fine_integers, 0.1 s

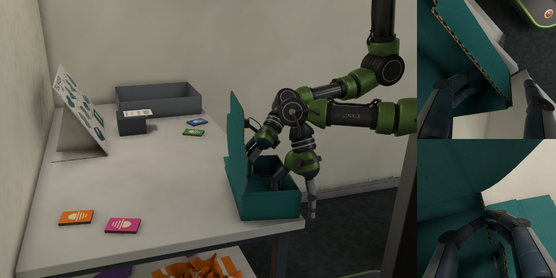R 484 -203 849, 57 -18 -80, -32 -95 -1, 0, tips 0 -7 142, 12 5 144, -12 7 146. L 446 25 843, 30 -5 -95, -58 78 -22, 76, tips 0 77 145, 12 -18 146, -12 -14 141. Base. Camera 890 810 1375, -26 -89 -38, -96 28 0
48432,-20275,84884,28612,-4722,9491,0,0,-718,14233,1152,510,14436,-1152,695,14560,44642,2530,84295,-9284,27130,-2167,7603,0,7701,14508,1151,-1804,14644,-1152,-1422,14056,0,0,0

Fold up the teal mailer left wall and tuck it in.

47897,-20266,83116,28754,-4738,9134,0,0,1812,12768,1151,-1544,13353,-1151,-1655,13337,44904,2871,83675,-5299,28449,-1339,7396,0,7660,14526,1151,-1822,14676,-1151,-1104,13971,-9,6,1
